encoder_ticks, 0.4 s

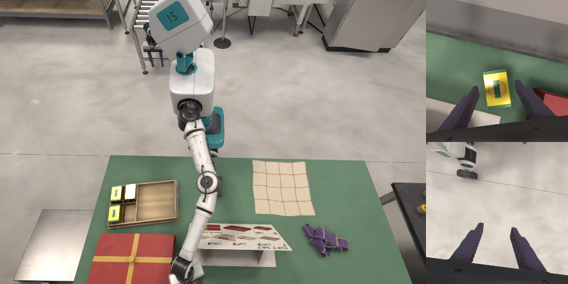R joints 102 94 -97 123 92 -94 -61, 320 -421 972, 0 0 -100, 100 0 0, 58. L joints 100 112 -116 44 -90 68 46, 28 865 865, -7 20 -98, 93 36 0, 78. Torso joints 388. Base. Camera -42 867 2017, -2 -53 -84, -100 0 2
3204,3114,939,3447,3094,979,1357,58,3191,3318,733,2546,1024,2817,2569,78,388,0,0,2048

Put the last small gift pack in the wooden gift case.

3204,3114,939,3447,3094,979,1357,58,3226,3308,668,2527,1046,2789,2557,78,388,0,0,2048
